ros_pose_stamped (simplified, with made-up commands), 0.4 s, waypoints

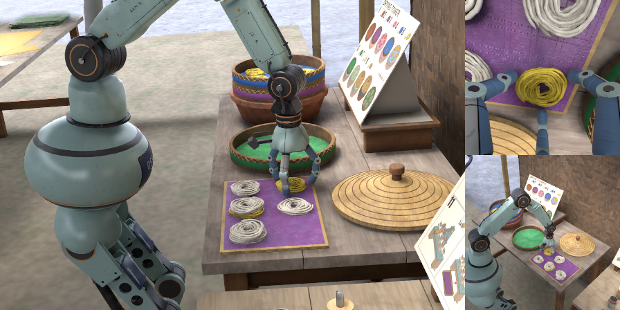R 450 -166 24, 0 0 -100, 31 95 0, 84, tips 0 -50 147, 44 25 146, -43 25 146. Base. Camera 387 -1579 690, -5 92 -38, 100 2 -8
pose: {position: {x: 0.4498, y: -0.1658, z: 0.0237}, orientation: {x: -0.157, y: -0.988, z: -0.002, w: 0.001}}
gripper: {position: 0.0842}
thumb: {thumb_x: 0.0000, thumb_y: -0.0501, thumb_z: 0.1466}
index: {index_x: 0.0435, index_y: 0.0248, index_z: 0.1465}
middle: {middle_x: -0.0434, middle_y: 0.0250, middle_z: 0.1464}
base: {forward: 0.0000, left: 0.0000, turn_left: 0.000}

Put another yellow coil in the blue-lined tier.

pose: {position: {x: 0.4499, y: -0.1657, z: 0.0196}, orientation: {x: -0.158, y: -0.987, z: -0.002, w: -0.001}}
gripper: {position: 0.0611}
thumb: {thumb_x: 0.0000, thumb_y: -0.0341, thumb_z: 0.1444}
index: {index_x: 0.0236, index_y: 0.0140, index_z: 0.1429}
middle: {middle_x: -0.0244, middle_y: 0.0140, middle_z: 0.1432}
base: {forward: -0.0003, left: 0.0003, turn_left: 0.000}
